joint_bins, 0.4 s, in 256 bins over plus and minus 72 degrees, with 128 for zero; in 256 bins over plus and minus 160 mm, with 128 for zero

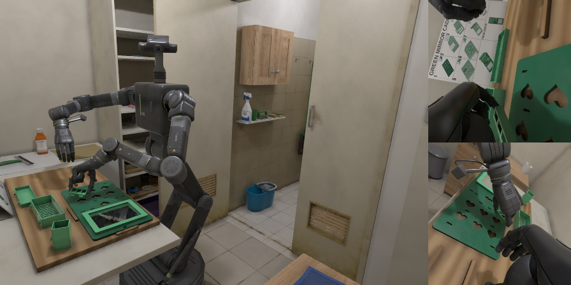R joints 75 48 -83 105 98 -55 -32, 422 -110 1005, 0 0 -100, 14 99 0, 49, tips 15 15 125, 21 79 126, 4 79 125, -12 79 122, -28 82 109. L joints 30 31 -58 118 2 -73 16, 449 93 920, 40 30 -86, -74 66 -11, 38, tips 15 -10 125, 13 -82 125, 6 -44 65, -9 -41 58, -21 -40 53. Torso joints 390. Base. Camera 745 1244 1426, -65 -71 -26, -74 67 3

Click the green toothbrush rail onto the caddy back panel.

128 128 128 128 128 128 128 130 128 128 128 128 128 128 128 128 128 128 128 128 128 128 128 120 142 152 127 166 145 143 61 127 128 128 128 129 128 128 127 126 127 127 128 128 127 127 128 128 128 128
